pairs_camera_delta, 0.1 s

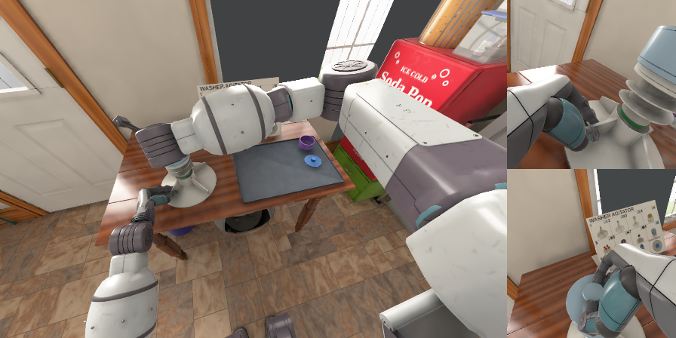R -302 -82 602, -59 30 75, 39 -71 59, 19, tips 27 31 132, 27 85 134, 9 56 79. L -343 94 706, 41 -17 90, 86 40 -31, 0, tips 22 -45 153, 29 -66 155, 6 -66 155. Base. Head -17 51. Camera 1402, 0 -63 -78

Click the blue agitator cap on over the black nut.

R: position x=+0 y=-2 z=-3 rotation rx=-0.5 ry=+0.0 rz=+0.3 grip=-15 thumb thumb_x=-1 thumb_y=+9 thumb_z=-2 index index_x=+0 index_y=-11 index_z=-2 middle middle_x=+0 middle_y=+0 middle_z=+0 | L: position x=-1 y=+0 z=+1 rotation rx=-0.2 ry=+0.2 rz=-0.1 grip=-1 thumb thumb_x=+2 thumb_y=-23 thumb_z=-9 index index_x=-1 index_y=+11 index_z=-4 middle middle_x=+1 middle_y=+13 middle_z=-7 | base forward=+0 left=+0 turn_left=+0.0
